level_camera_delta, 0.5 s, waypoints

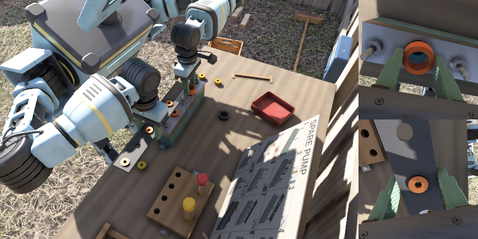R -94 620 471, 0 100 0, -88 0 47, 50. L 32 672 709, 8 100 -3, -46 1 -89, 40. Base. Camera 784, -1 77 64, 100 1 0

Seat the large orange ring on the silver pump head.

R500497500500500500490 L499506501499500500490
